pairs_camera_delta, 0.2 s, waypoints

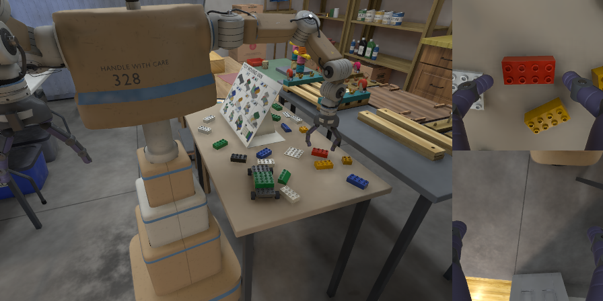R -366 33 518, 3 84 54, 92 -24 32, 126, tips 0 -74 146, 0 74 147. L 389 -20 1041, 3 84 54, 90 21 -37, 74, tips 0 46 146, 0 -45 147. Base. Camera 604, -3 -84 -54

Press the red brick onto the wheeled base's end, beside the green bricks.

R: position x=+0 y=+0 z=+0 rotation rx=+0.0 ry=+0.0 rz=+0.0 index index_x=+0 index_y=+0 index_z=+0 | L: position x=+0 y=+3 z=+2 rotation rx=-0.3 ry=+1.0 rz=+0.3 grip=-1 thumb thumb_x=+0 thumb_y=+1 thumb_z=+0 index index_x=+0 index_y=-1 index_z=+0 | base forward=+0 left=+0 turn_left=+0.0
